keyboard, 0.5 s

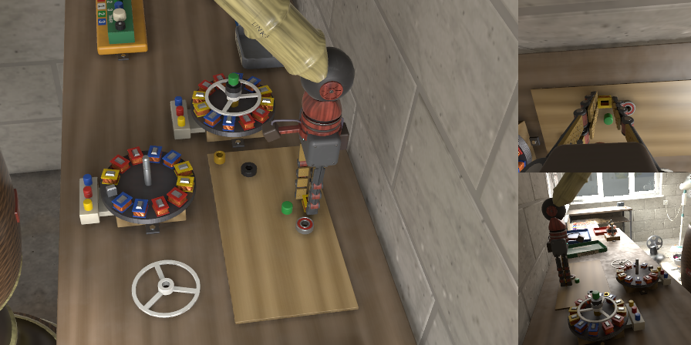R 129 954 866, 0 100 0, 15 0 -99, 28. Camera 984, 3 72 70, 100 -4 0

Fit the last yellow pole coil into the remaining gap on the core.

> a2 r21 x6
